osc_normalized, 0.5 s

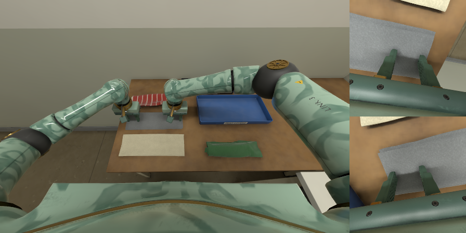R 456 -1 18, 0 -1 -100, -1 100 -1, 43. L 453 219 19, -1 1 -100, 0 100 1, 41. Base. Head 0 58. Camera 140 0 546, 53 0 -85, 0 -100 0

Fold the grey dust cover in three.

[0.001, 0.003, -0.030, 0.000, 0.000, 0.000, 0.23, -0.003, 0.001, -0.033, 0.000, 0.000, 0.000, 0.25, 0.000, 0.000, 0.000, 0.000, 0.000]
